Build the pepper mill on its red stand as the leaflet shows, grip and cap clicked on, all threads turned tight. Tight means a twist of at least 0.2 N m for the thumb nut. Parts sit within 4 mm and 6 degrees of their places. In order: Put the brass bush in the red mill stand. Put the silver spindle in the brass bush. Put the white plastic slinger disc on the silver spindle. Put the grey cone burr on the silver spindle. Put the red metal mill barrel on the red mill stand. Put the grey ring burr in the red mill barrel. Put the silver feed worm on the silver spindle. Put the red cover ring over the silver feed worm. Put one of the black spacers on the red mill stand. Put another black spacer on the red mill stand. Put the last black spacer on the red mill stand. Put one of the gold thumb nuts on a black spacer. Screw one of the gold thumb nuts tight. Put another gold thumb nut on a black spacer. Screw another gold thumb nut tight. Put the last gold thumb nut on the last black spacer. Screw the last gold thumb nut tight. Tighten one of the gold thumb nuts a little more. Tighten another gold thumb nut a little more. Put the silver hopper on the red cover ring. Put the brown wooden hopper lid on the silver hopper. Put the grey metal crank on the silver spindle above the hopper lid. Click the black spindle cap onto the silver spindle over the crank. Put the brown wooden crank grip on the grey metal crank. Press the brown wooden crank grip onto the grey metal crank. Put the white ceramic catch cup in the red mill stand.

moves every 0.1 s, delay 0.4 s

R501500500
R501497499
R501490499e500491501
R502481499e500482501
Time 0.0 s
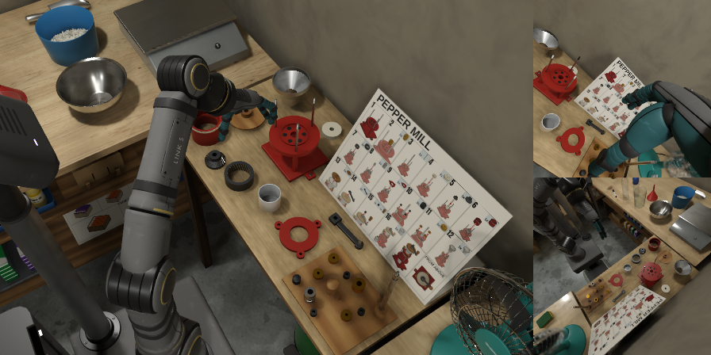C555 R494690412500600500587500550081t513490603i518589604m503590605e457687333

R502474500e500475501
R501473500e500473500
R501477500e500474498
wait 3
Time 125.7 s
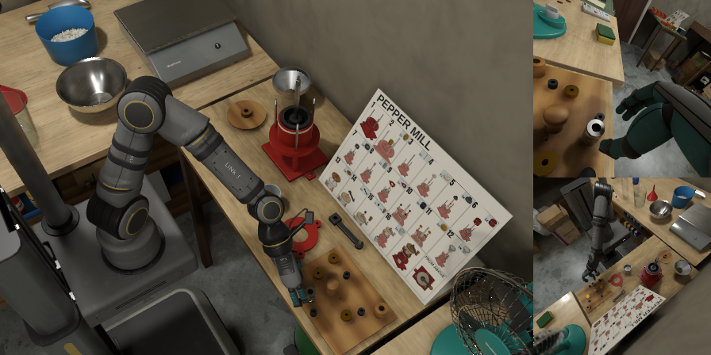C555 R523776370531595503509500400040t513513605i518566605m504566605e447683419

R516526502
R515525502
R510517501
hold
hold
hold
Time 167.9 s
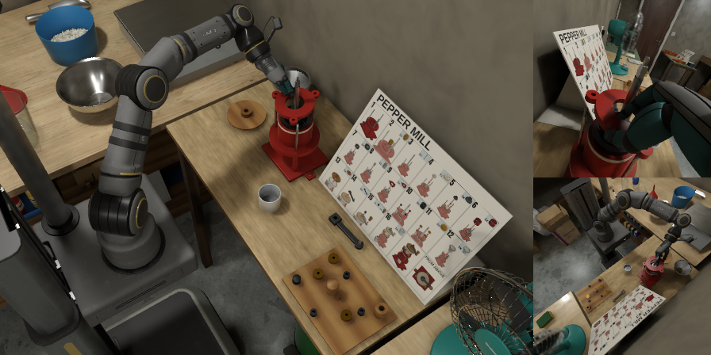C555 R519742485551586498526483405007t514526604i513553605m505538553e439700447

R497501497499487502500
hold
hold
R500499499
hold
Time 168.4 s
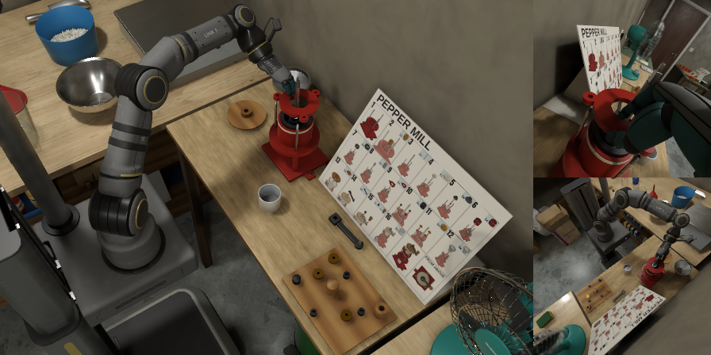C555 R519742485540592499543481412007t512526604i513553605m505538553e439698445

hold
R499497498502503498500
R499496498505506497500
R498496498507509496500
R499496498507510496500
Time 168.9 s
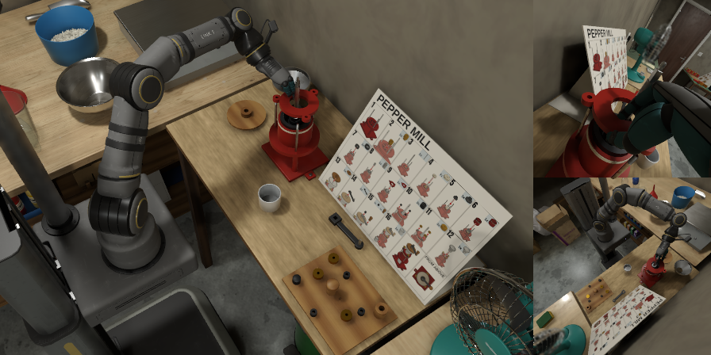C555 R519743485539592502549481415007t511526604i513553605m505538553e438695443

R501498500505513497500
R503500501503515498500
R503502501501512499500t503525490
hold
hold
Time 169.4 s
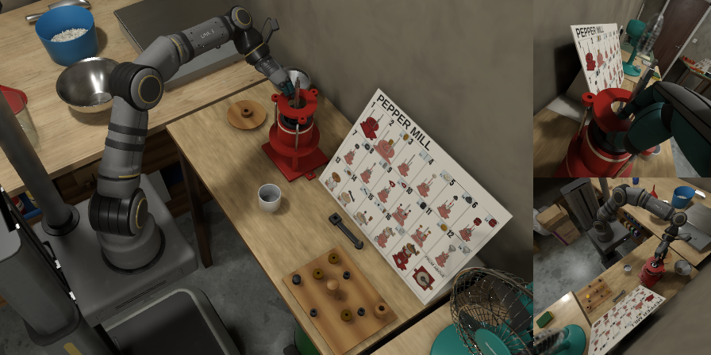C555 R518742485543590505540486409007t511526604i513553605m505538553e437695443

hold
R500499499
hold
hold
R500499499500499500500
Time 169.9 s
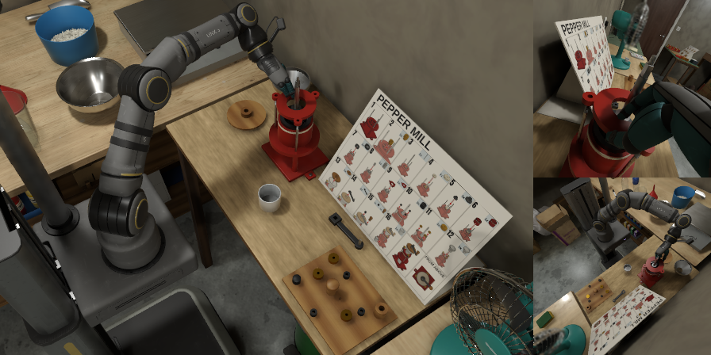C555 R519742485545590501528487405007t512526604i513553605m505538553e440700447

R500500499500498500500
R500501499
R500501498
hold
R500500498499500500500
R500502499
R500503499
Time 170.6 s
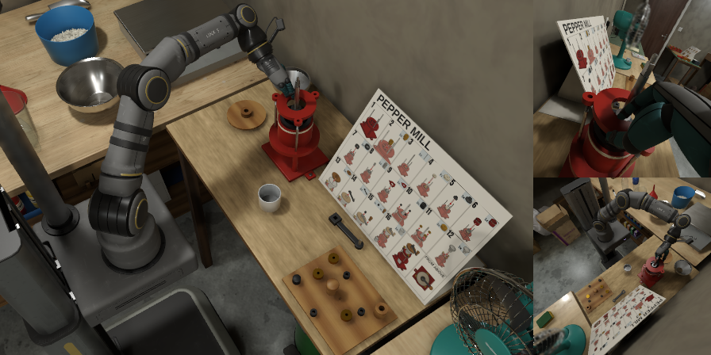C555 R519743485545590502530487405007t512526604i513553605m505538553e440699446

hold
hold
hold
hold
R501501499
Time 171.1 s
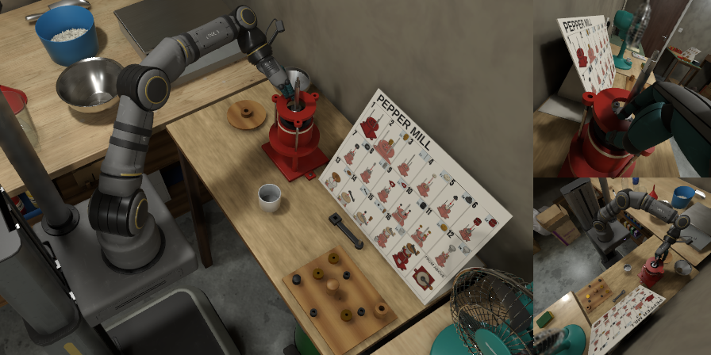C555 R519744485544590502530487405007t512526604i513553605m505538553e440699446

R501504499
R501507498
R500508498
R500506498t503525490
R500504498
R501502499
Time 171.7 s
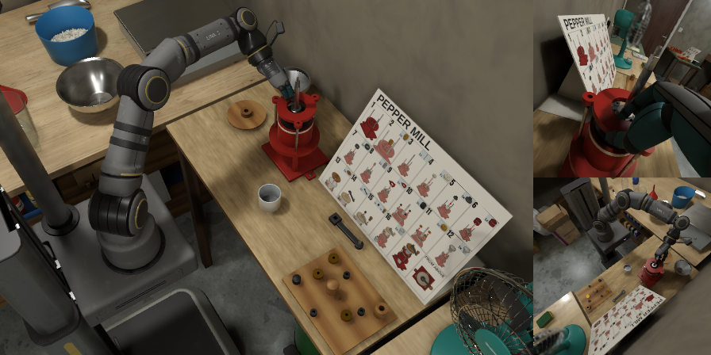C555 R519746485544590502530487405007t512526604i513553605m505538553e440700447

R501501499
hold
R500500499
hold
R500500499
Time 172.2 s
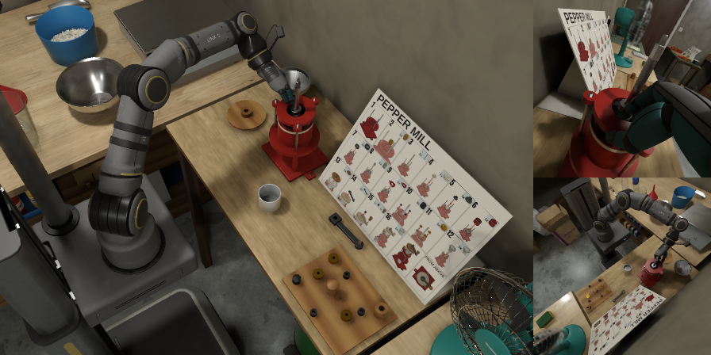C555 R519748485544590502530487405007t512525604i513553605m505538553e440700447

hold
hold
hold
R501496499498499501500
R501494499497498503500
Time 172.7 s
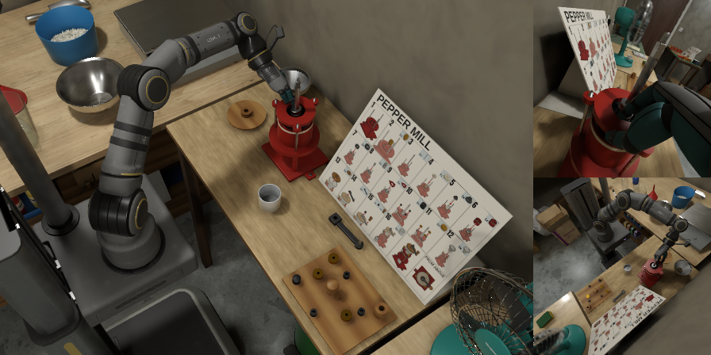C555 R519749485544590502530487405007t513525604i513553605m505538553e440700447

hold
hold
R501499499
R502500499
R501501499
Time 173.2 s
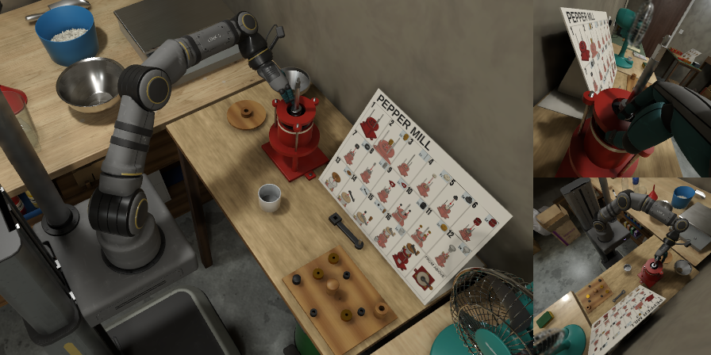C555 R519748485543590500531486406007t513525604i513553605m505538553e440700447

R500501499
hold
R501500497
R501501498
R500501498
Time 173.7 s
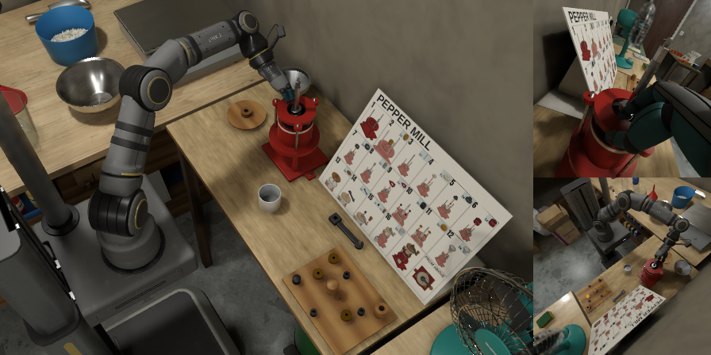C555 R519748485542591500532485406007t513525604i513553605m505538553e441701447

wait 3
R500498498501500500500
R499496498501500499500
hold
R500497499501500499500
R500499499
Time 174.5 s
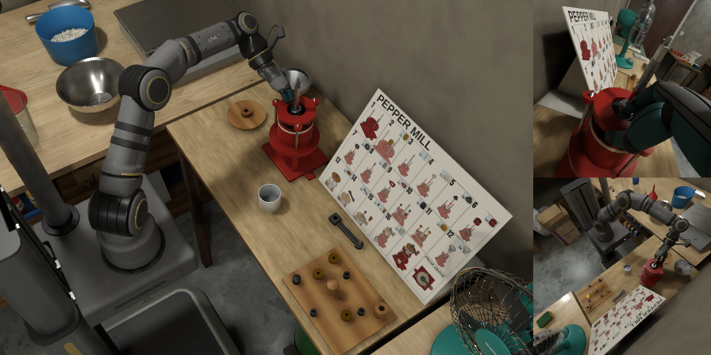C555 R519748485542591500532485406007t513525604i513553605m505538553e440701447

R499500500
R499500499
R500500498
R501500498
R502500499
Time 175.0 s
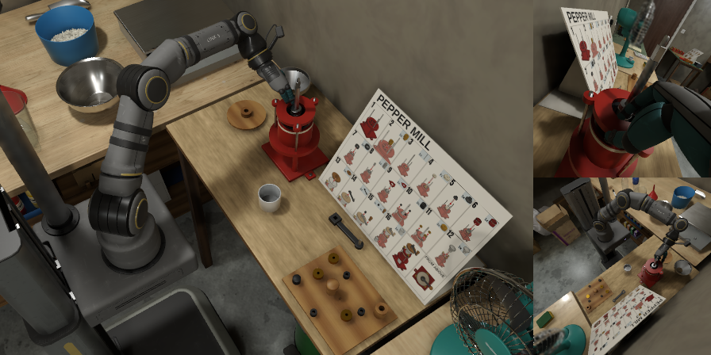C555 R519748485543590502532487406007t513525604i513553605m505538553e440700447

R502500499
R501500499
hold
R500499498
hold
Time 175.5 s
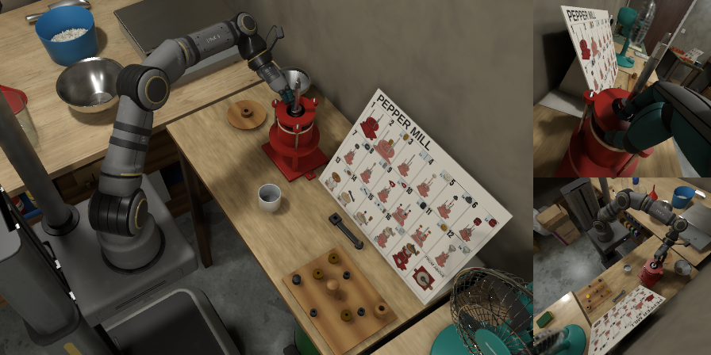C555 R519749485543590502532487406007t513525604i513553605m505538553e440700447

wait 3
R500501498
R500504498
R501506499
R501506499
R500504500
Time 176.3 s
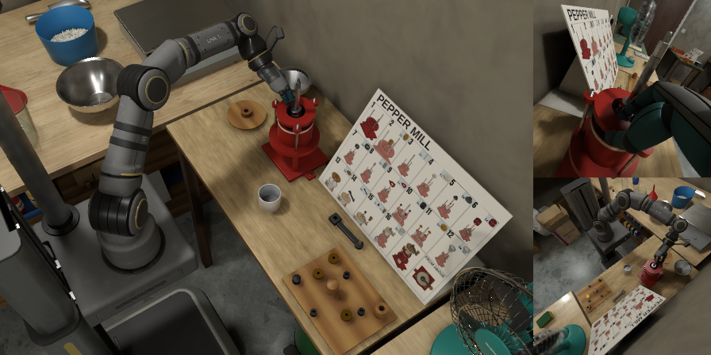C555 R519749485543590502532487406007t513525604i513553605m505538553e440700447

hold
R500500500
hold
R500499499
hold
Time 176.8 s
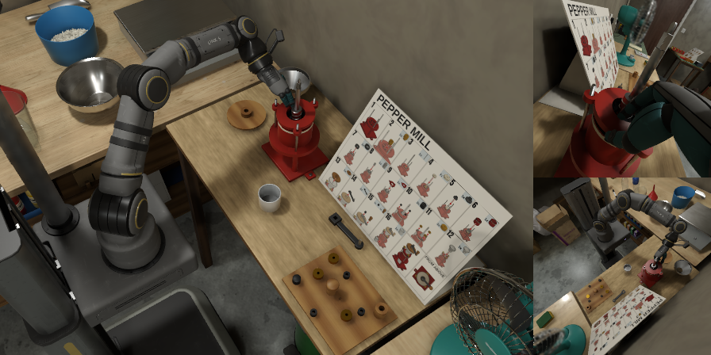C555 R519751485543590502532487406007t513525604i513553605m505538553e440700447

hold
R500499499t501519493i504479491
Rt500507498i501492498
Rt500499500i500501500
Rt500499500i500501500
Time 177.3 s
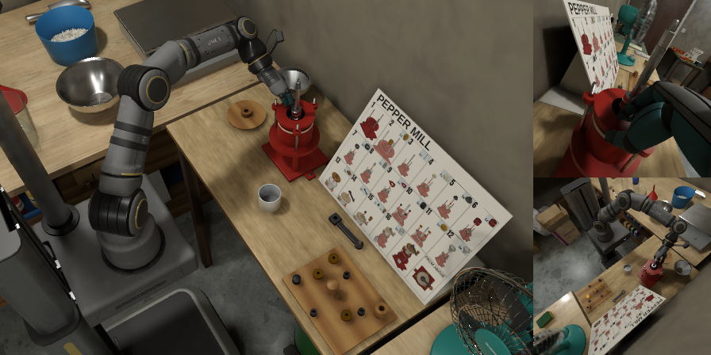C555 R519752485543590502532487406007t513525604i513553605m505538553e440701448

Rt500498500i500501500
Rt500498500i500502500
Rt500495500i500505500m500500501
Rt500495500i500506499m500499505
Ri500506499m500500506
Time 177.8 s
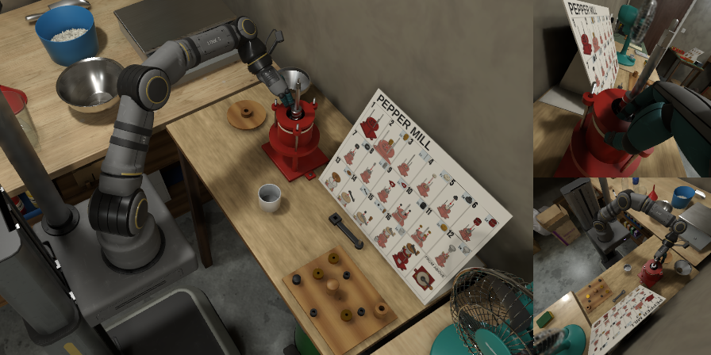C555 R519752485543590502532487406010t513523604i513555606m505538553e440701448

Ri500505499m500500505
Ri500504500m500500505
hold
R501498499i500502501m500500503
R501490499i500501501
R501480499
